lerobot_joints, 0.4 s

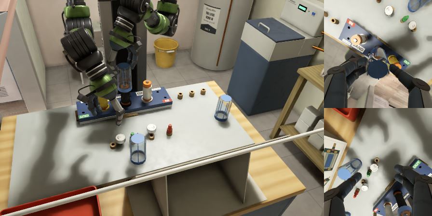R joints -1 21 94 25 -83 144, 634 -162 166, 1 0 -100, -75 -66 -1, 73, tips 0 -46 145, 12 45 147, -12 45 147. L joints -37 12 117 12 -91 165, 445 -79 218, -1 1 -100, 56 -83 -1, 47, tips 0 32 145, 12 -32 147, -12 -32 147. Torso joints 734. Base. Camera 1239 -172 722, -72 23 -66, 26 96 5
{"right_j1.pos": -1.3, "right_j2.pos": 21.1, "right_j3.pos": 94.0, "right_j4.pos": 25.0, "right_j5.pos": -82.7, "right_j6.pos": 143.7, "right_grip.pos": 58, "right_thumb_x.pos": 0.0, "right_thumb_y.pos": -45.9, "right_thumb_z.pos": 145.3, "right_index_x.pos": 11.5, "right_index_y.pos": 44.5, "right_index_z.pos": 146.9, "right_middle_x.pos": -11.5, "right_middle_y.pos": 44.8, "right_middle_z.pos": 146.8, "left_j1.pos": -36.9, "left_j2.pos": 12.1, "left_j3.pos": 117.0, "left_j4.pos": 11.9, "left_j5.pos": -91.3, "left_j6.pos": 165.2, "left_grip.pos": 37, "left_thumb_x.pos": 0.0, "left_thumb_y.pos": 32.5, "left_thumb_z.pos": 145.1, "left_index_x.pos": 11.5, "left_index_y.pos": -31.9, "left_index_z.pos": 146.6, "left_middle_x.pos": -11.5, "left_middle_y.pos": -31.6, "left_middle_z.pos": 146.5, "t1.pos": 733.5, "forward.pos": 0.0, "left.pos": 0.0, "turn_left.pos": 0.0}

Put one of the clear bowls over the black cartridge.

{"right_j1.pos": -1.3, "right_j2.pos": 21.1, "right_j3.pos": 93.9, "right_j4.pos": 25.0, "right_j5.pos": -82.6, "right_j6.pos": 143.7, "right_grip.pos": 59, "right_thumb_x.pos": 0.0, "right_thumb_y.pos": -45.8, "right_thumb_z.pos": 145.2, "right_index_x.pos": 11.5, "right_index_y.pos": 44.9, "right_index_z.pos": 147.0, "right_middle_x.pos": -11.5, "right_middle_y.pos": 45.2, "right_middle_z.pos": 146.8, "left_j1.pos": -37.1, "left_j2.pos": 7.7, "left_j3.pos": 111.3, "left_j4.pos": 11.3, "left_j5.pos": -81.2, "left_j6.pos": 164.1, "left_grip.pos": 26, "left_thumb_x.pos": 0.0, "left_thumb_y.pos": 15.9, "left_thumb_z.pos": 141.2, "left_index_x.pos": 11.5, "left_index_y.pos": -18.1, "left_index_z.pos": 143.7, "left_middle_x.pos": -11.5, "left_middle_y.pos": -17.8, "left_middle_z.pos": 143.6, "t1.pos": 733.6, "forward.pos": 0.0, "left.pos": 0.0, "turn_left.pos": 0.0}
